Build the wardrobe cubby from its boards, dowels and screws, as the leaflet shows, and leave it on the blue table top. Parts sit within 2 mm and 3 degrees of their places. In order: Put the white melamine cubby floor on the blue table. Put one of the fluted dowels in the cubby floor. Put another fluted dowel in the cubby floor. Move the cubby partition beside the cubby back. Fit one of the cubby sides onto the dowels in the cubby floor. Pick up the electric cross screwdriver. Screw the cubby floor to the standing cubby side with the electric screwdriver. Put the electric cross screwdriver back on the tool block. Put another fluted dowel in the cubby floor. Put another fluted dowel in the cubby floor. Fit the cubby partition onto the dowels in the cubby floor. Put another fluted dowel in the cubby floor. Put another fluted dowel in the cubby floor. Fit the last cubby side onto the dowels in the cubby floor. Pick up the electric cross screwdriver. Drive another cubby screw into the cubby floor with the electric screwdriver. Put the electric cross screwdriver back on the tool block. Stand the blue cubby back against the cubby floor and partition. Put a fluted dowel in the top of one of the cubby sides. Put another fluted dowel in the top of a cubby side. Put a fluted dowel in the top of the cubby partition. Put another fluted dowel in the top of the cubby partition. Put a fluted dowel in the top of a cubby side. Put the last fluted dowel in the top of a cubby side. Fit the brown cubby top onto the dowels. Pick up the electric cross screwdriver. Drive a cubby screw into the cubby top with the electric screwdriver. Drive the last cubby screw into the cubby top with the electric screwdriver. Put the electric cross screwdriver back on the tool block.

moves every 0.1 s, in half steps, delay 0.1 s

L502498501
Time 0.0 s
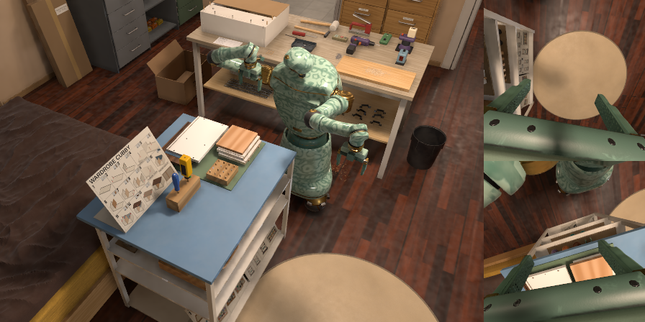C544 R511834747500600500584500445110e461812787 L627854605501600500584499445110e586823661

L534466494489500490500
R501498503 L584414480471498473500
L616380475460496463500
L625372474457496460500
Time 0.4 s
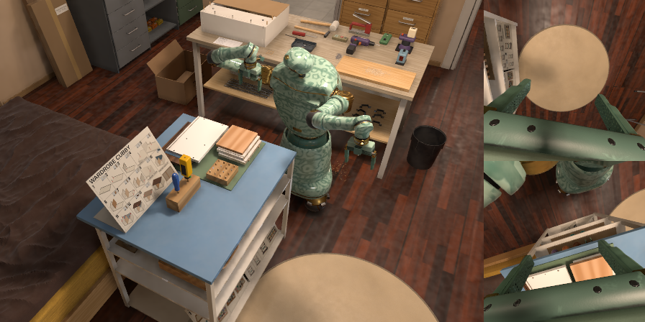C544 R511834747500600500584500445110e461812788 L639842602514598485583480447110e589822659

L619368483459496456500
L610358496460494453500e537486482
L603350511461492451500
L596344521462492449500
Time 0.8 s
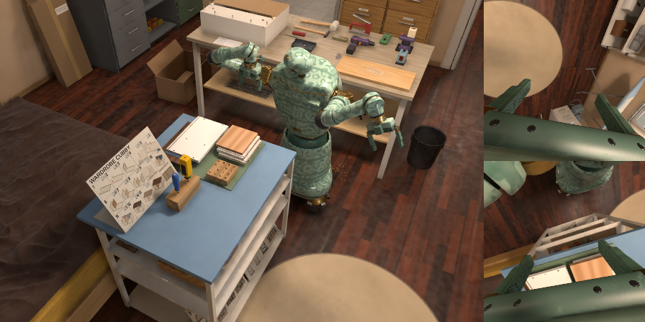C544 R511834747500600500584500445110e461812788 L663811599545579459571441462110e598819654

L586340529464490445500
L575336537465488444500
L557334549465486442500
L538332560469486439500
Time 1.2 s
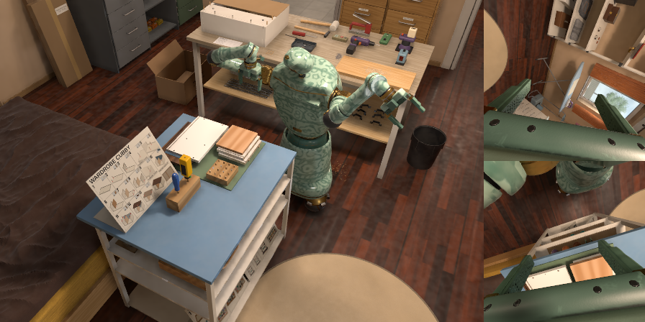C544 R511834747500600500584500445110e461812788 L681776605573542447542410487110e607815651

L522332566472486438500
L511334567472484438500
L490342568474484437500
L461354568477484436500
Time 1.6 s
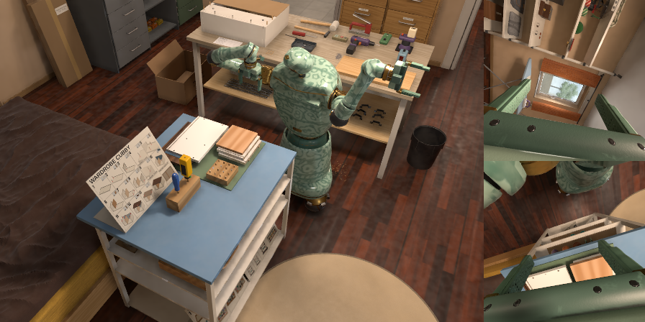C544 R511834747500600500584500445110e461812788 L684739619587494452499400510110e614811650

R500500500 L442362568478482434500
L433366568479482433500
L418382557482484434500
L396404542487484434500
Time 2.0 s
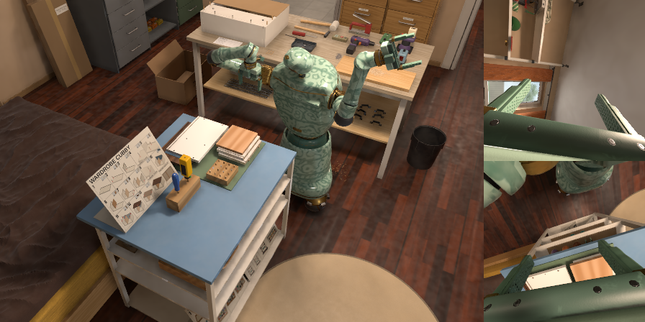C544 R511834747500600500584500445110e461812787 L671710633578446467451416522110e619810649

L377420531488484432500
L371428526488486432500
L366448512492486432500
L358474493496488432500
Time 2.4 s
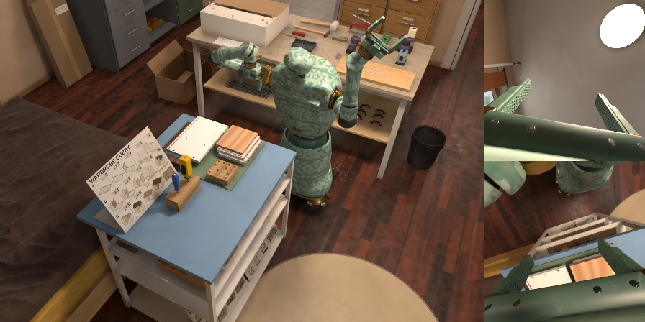C544 R511834747500600500584500445110e461812787 L644693640545413480415451521110e623812648

L351498474499490431500
L350514463500490429500
L358530460499486431500
L368544460498480433500
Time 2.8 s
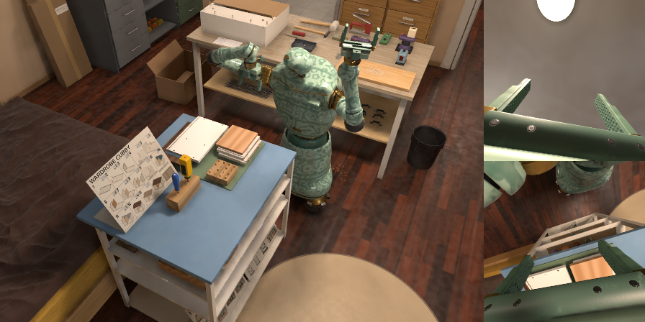C544 R511834747500600500584500445110e461812787 L611694634498401484401500513110e632816645

L381558462495476436500
L393566463489472438500
L402580459489472438500
L413596450490474436500
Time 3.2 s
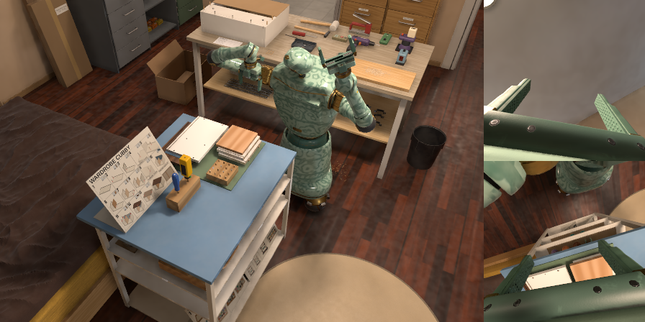C544 R511834747500600500584500445110e461812787 L583711625451414485414550491110e649816647

L423612442493474435500
L431622435495474436500
L446634431496476434500
L463650428498478433500
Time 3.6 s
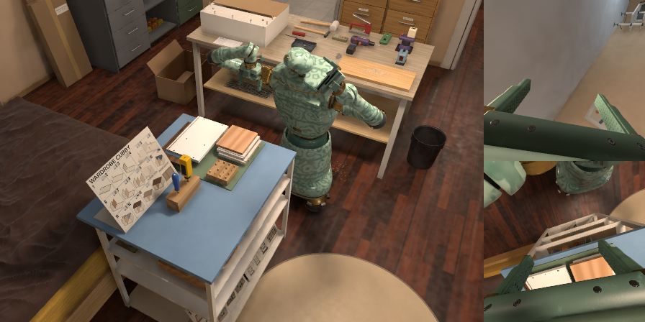C544 R511834747500600500584500445110e461812787 L569734613423440478445580475110e658814650

L479660426501480432500
L487664428503482433500
L494660446505490434500
L501652474505498432500
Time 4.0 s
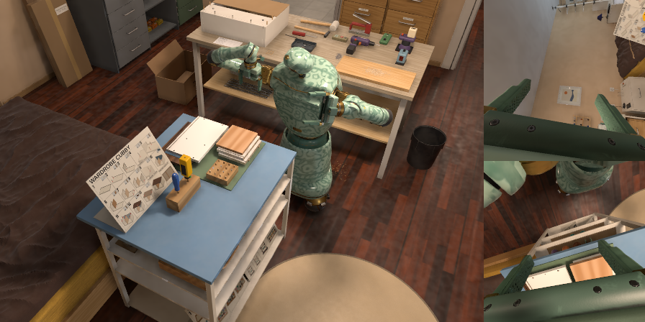C544 R511834747500600500584500445110e461812787 L565770598407483467493595471110e666814653

L514646493506504430500
L529642505507508433500
L542638509507512433500
L552636511508514431500e505498504
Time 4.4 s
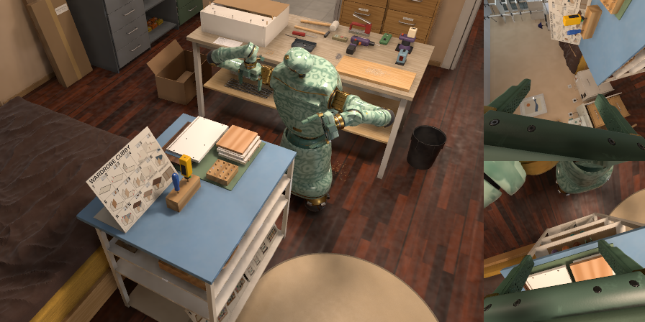C544 R511834747500600500584500445110e461812787 L571806598412538473545585473110e670816654

L567628514509514434500e504500502
L580620518507516433500e504508500
L593610519507518433500e505504503
L602598519506520435500
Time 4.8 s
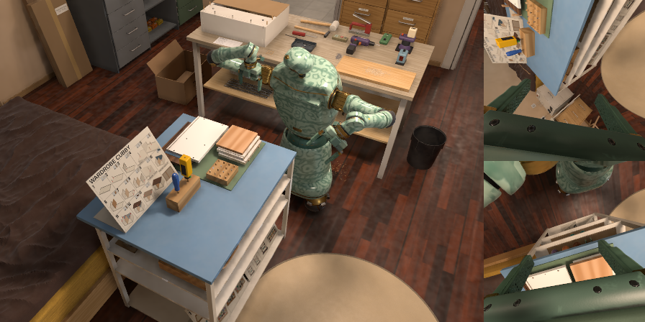C544 R511834747500600500584500445110e461812787 L586830601434574484574559470110e671817654

L611584519508522435500
L618574518508524435500
L622562513506528436500
L624550509506528436500
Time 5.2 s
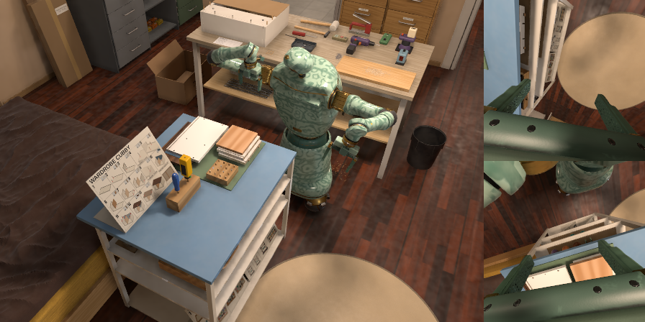C544 R511834747500600500584500445110e461812787 L611849604474597496587521456110e673817655

L592532506506520454500
L540512503503510479500
hold
hold
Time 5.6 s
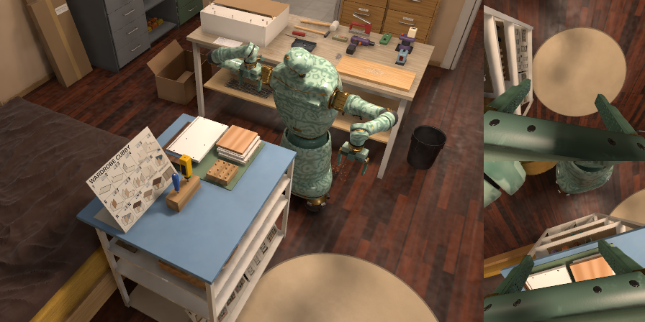C544 R511834747500600500584500445110e461812787 L627855605500600500584500445110e675818656

hold
L500498500
R501498503 L500496500
R501490503e502490505 L501490503e499490502
R503478504e506476511 L500476504e500480504
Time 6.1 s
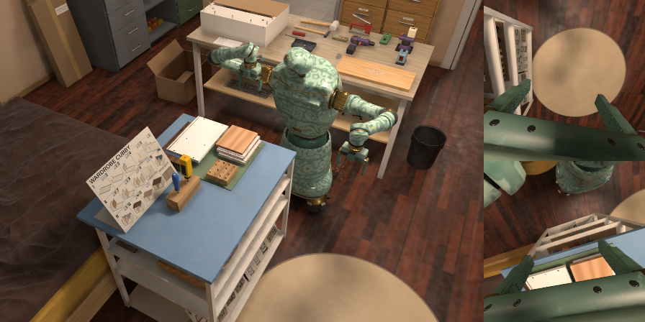C544 R511834747500600500584500445110e461812787 L627854605500600500584500445110e674817656

R504466506497500501500e510464516 L502464505e497468505
R502458505e511456519 L503456504e497460507
R501450503e515446520 L501446503497500501500e494454508
R502448501e514446518 L501446503e492454507
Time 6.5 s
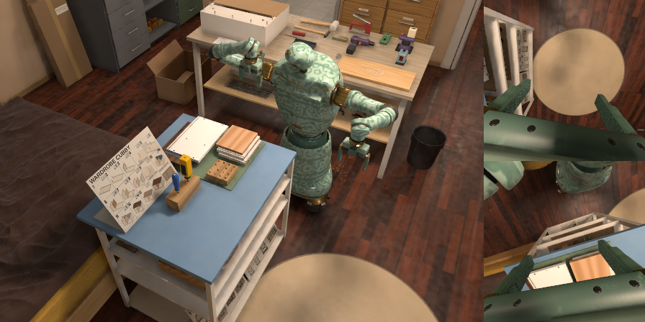C544 R511826748500600499584500445110e463805791 L627847605500600500584500445110e674811657

R501454503e513452515 L499454502e493458506
R499456502e511452514 L500456500500500500500e490456507
R500456500e511452514 L500456500e492454507
R500454500e513450515 L499454502e492454507
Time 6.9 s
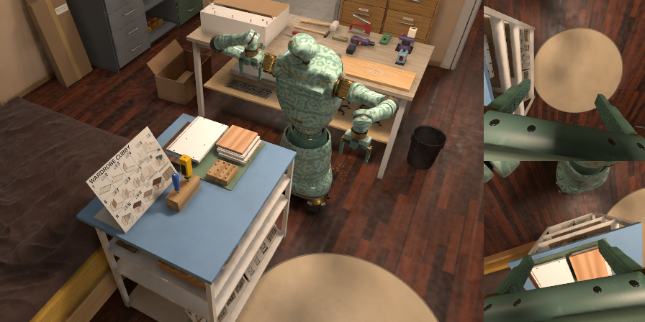C544 R511816748500600499584499445110e466793794 L627836605500600499584499445110e672800659

R500460500e511454514 L502458501e492458507
R500462500499500502500e510458511 L500462500e493460506
R499462502e509458509 L500462500e493462506
R499460502e510456511 L500460500e491460505
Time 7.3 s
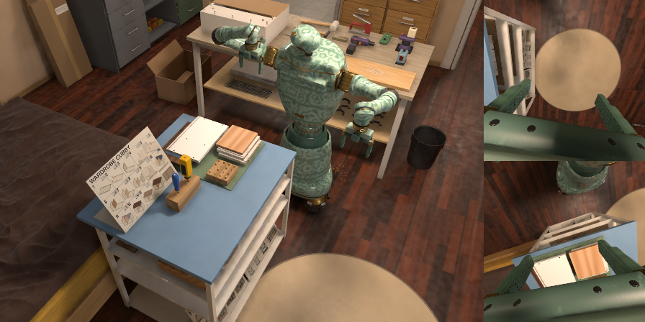C544 R511806748500600499584500445110e468783797 L627827605500600499584500445110e670791660

R500460500500500500500e510454511 L499460502500500500500e490460507
R500460500e511454510 L499462502e491462505
R500460500e511454510 L500462500e489462504
R498466499500500500500e508458511 L501466498500500500500e489466504
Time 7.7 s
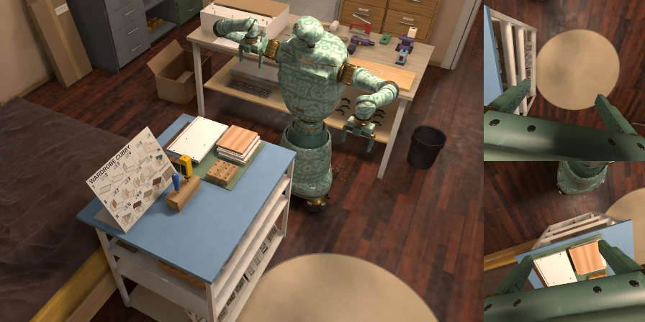C544 R511797748500600499584500445110e471773800 L627818605500600499584500445110e668782662

R498476499e505466509 L500476500e490472502
R499488497e503480504 L498490499501500498500e491488500
hold
R500500500
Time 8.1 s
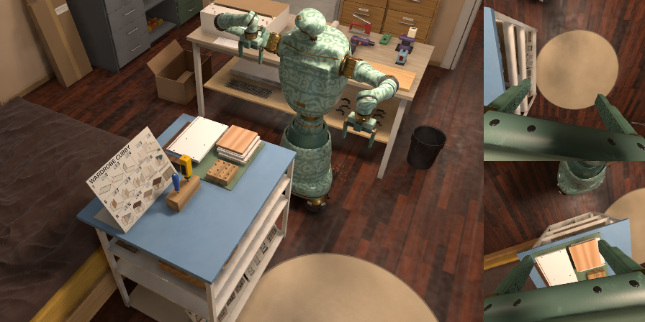C544 R511792747500600500584500445110e472766801 L627813605501600500584499445110e666776662

R501498503500500500500
L501496503
hold
R500498500 B500502498
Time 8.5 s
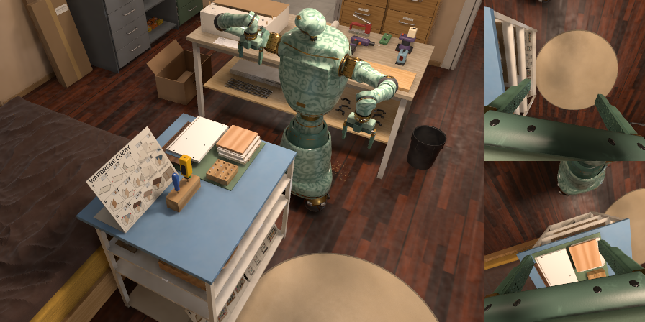C544 R511792747500600500584500445110e472766801 L627813605501600500584499445110e666776662

B501507493
B503514487
B504520480
B505527474
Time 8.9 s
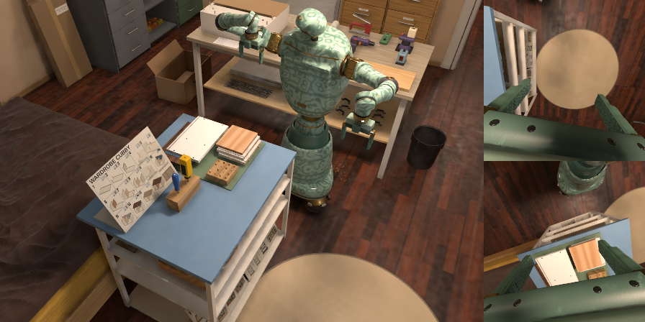C544 R512792747500600500582500443110e475766802 L625813602501600500583499444110e666776658

B507534468
B508539461
B509544456
B511549452
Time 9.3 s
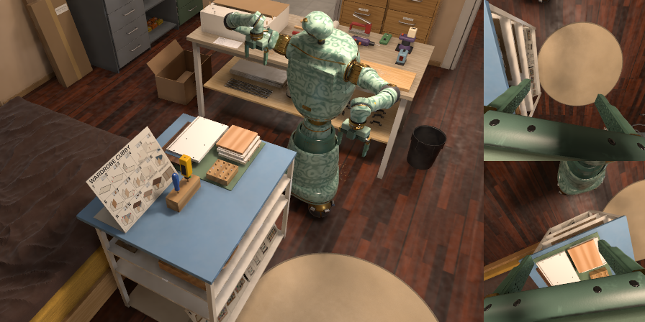C544 R519792746500600500576500436110e487766804 L617813591501600500577499436110e663776643

B512554448
B513557444
B514560441
B514562439
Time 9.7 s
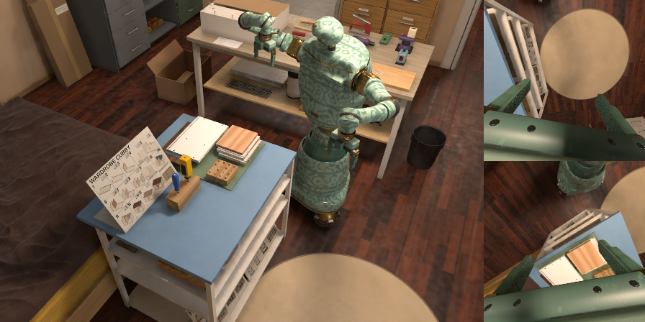C544 R530792742500600500565500424110e508766805 L602813573501600500565499424110e656776617

B514563437
B515565436
B515565437
B515564438
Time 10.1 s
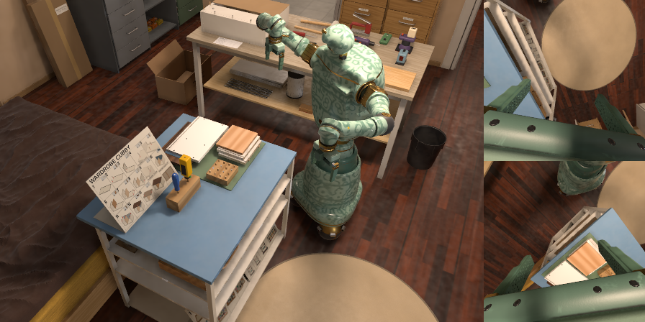C544 R544792735500600500547500412110e539766800 L577813555501600499547499412110e637776582

B514563439
B514560441
B513557443
B512554447
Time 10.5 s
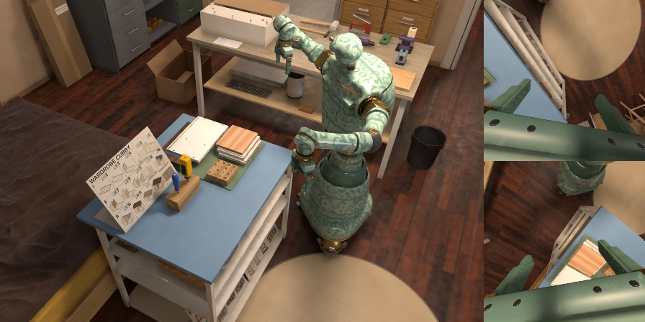C544 R553792727500600500532500405110e556766794 L556813544501600499532499405110e623776564

B511553449
B510547457
B507542465
B506534467
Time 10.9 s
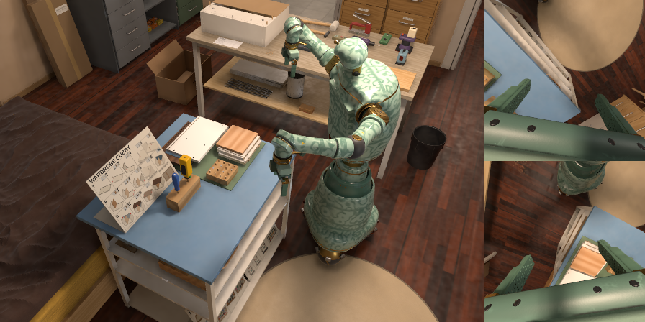C544 R560792718500600500517500402110e569764779 L536814536501600500518500402110e602779548

L494488513 B505526471
L487504494 B505519478
R493502488501500498500 B504513486
B502507493
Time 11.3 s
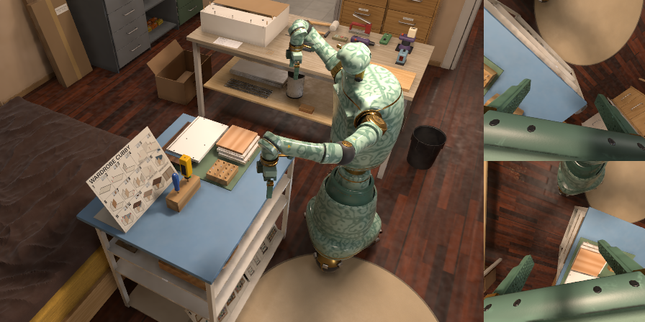C544 R565792714500600500508500400110e578764773 L524813536500600499509499400110e590778540

L493496501
hold
hold
hold
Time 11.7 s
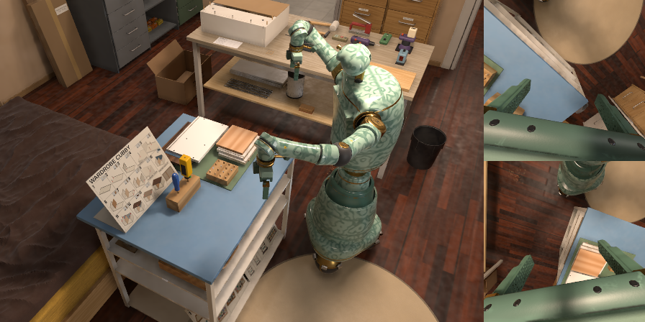C544 R565792714500600499507499400110e580764772 L522812536500600499507499400110e588778539

R495502496
hold
hold
hold
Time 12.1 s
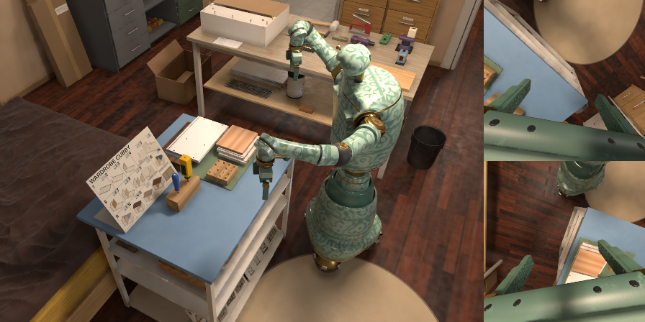C544 R565792714500600499507499400110e579764772 L522813535500600499507499400110e588778539

R498502495 L492504494
B503505495
B508513486
R493502492 B513521477
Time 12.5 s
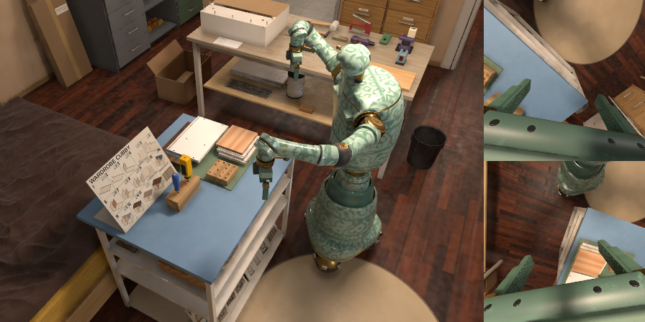C544 R565792713500600499506499400110e580764771 L520812535500600499506499400110e585779537

B517528469
B521534462
B524538458
R495502496 B524539457
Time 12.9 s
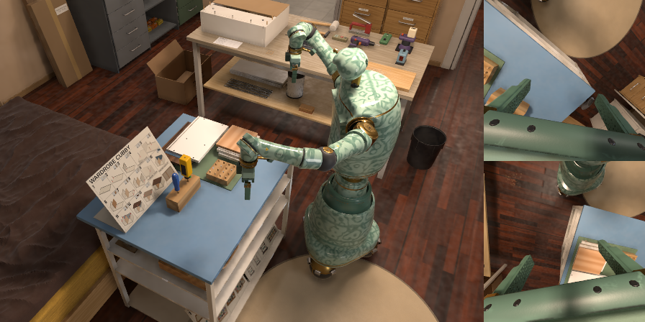C544 R563792709500600499497499400110e583764765 L503813535500600499498499400110e570779533

B525539456
L524494496 B524538459
L548478492 B519531468
B513520479
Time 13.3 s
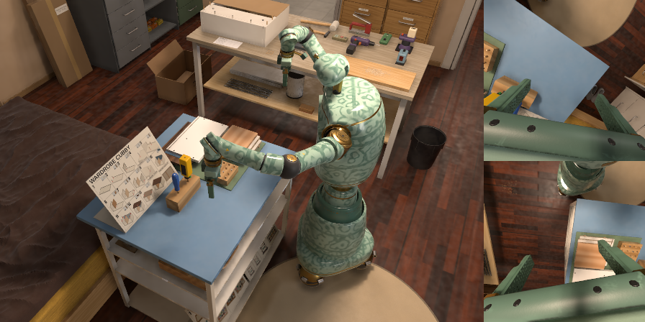C544 R556793702501600499482500402110e593764754 L469814540501600499483499402110e542778519

L519496498 B508506494
B504491511
hold
R495504496
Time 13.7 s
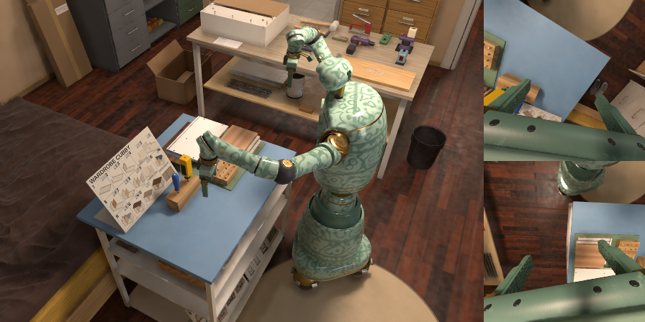C544 R557793702500600499479499402110e591764754 L467813541500600499480499402110e538778521

hold
hold
hold
hold
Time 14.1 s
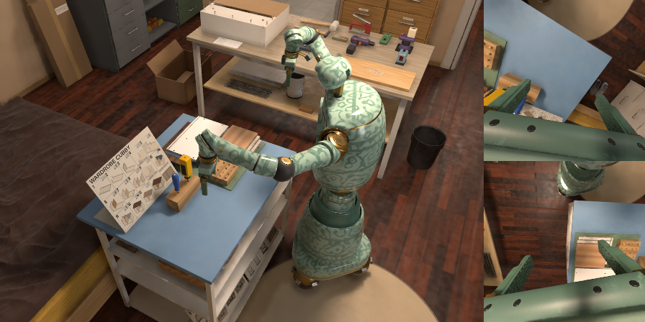C544 R558792700500600500479500402110e590764753 L468813540500600499480499402110e538778521

L504502497
hold
hold
R502504496 L503502499
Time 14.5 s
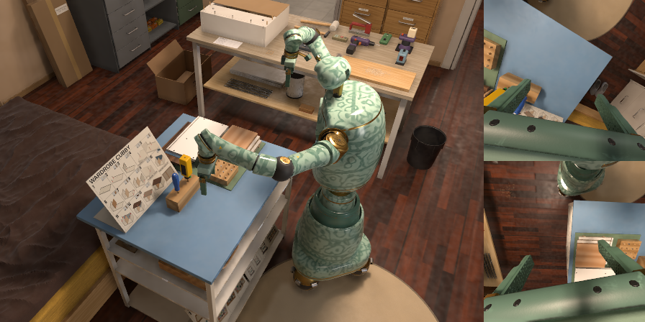C544 R558792700500600500479500402110e591764753 L467813540500600499479499402110e537778520

L503502499e478496527
Le471510528
Re525516518 Le469520529
Le470518532
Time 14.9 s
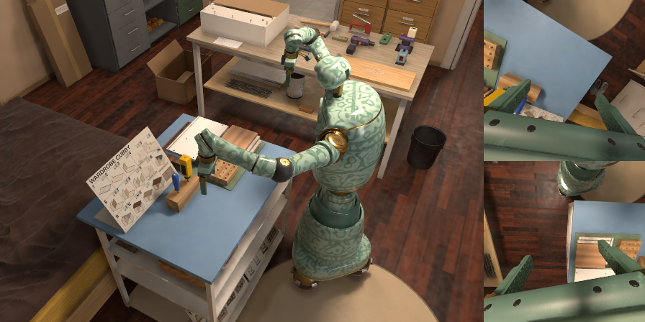C544 R558793700500600499479500402110e591764753 L467812541500600499479499402110e537780520

Le469514534
Le468516536
R502500492 Le467518538
hold
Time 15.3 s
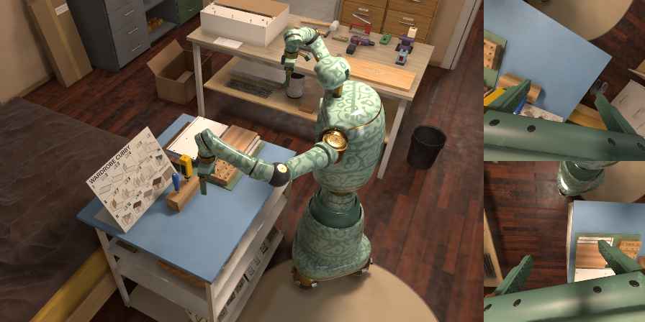C544 R558793700500600500479500402110e591764753 L467812541500600499479499402110e534787521

L501506498
Le477494531
hold
hold
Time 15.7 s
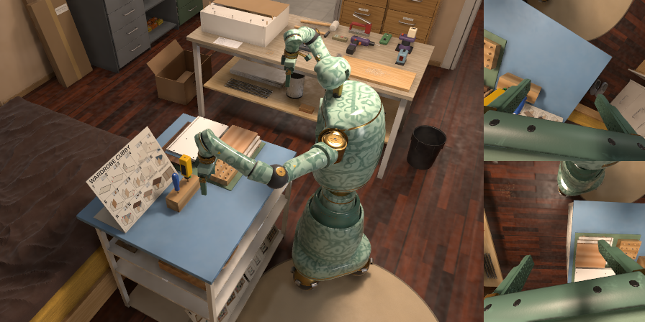C544 R558792700500600500479500402110e591764753 L467812541500600499479498402110e533790522

hold
L517510539513488500500
L533518584524474500500
L540532603529470500500
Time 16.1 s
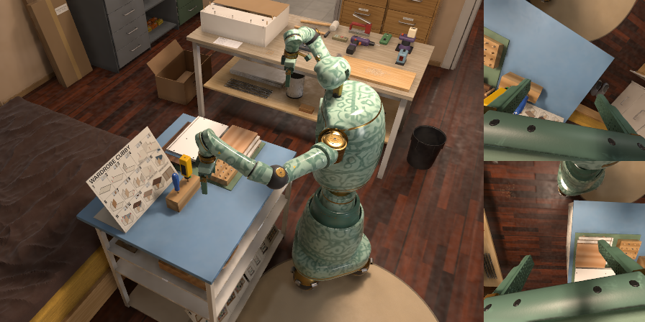C544 R558792700500600500479500402110e591764753 L469813547500600505486504401110e535791520

L541546610531470499500
L540552614531468499500
L540550614532468502500
L540548612532468502500
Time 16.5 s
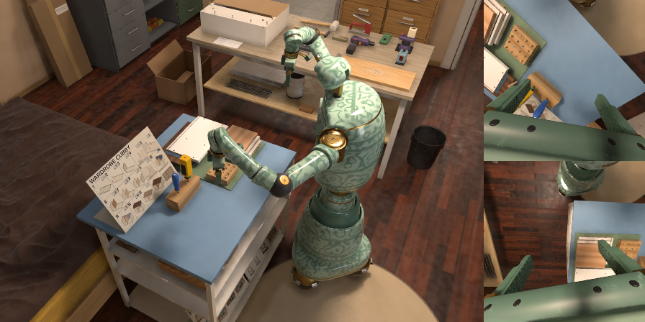C544 R558792700500600500479500402110e591764753 L478823572496597524510524404110e539799515

L540550612533468505500
L538550613532468506500
L533548613532468508500
L514548612532468511500
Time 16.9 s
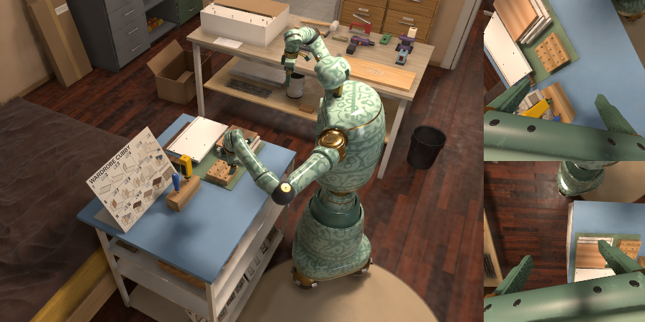C544 R558792700500600500479500402110e591764753 L487833597484590541532544416110e540807515

L492548611532468513500e449562571
L470548607530468516500
L452548603527468517500
L444546602526468521500
